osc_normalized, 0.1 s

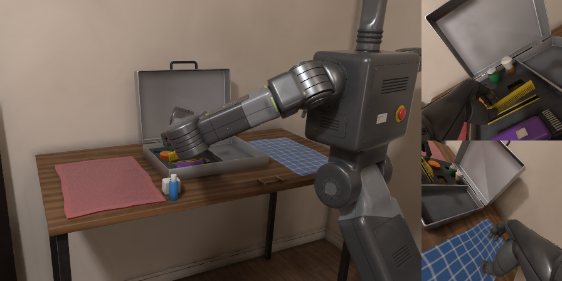R 436 -301 194, 0 1 -100, 98 20 1, 52, tips 15 13 125, 24 81 126, 6 80 125, -10 40 66, -21 39 60. L 586 206 73, 13 -21 -97, -97 19 -17, 1, tips 15 -39 125, 24 -55 125, 6 -56 125, -10 -42 56, -22 -42 51. Base. Camera -552 1003 560, 73 -61 -30, -63 -77 4

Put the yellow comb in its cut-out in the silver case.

[0.000, 0.000, 0.000, 0.000, 0.000, 0.000, -0.09, 0.000, 0.000, 0.000, 0.000, 0.000, 0.000, 0.000, 0.000, 0.000, 0.000, 0.000, 0.000, 0.000, 0.000, 0.000, -0.011, 0.003, -0.011, -0.004, -0.013, 0.004, 1.00, 0.000, 0.000, 0.000, 0.000, 0.000, 0.000, 0.000, 0.000, 0.000, 0.000, 0.000, 0.000, 0.000, 0.000, 0.000, 0.000, 0.000, 0.000]
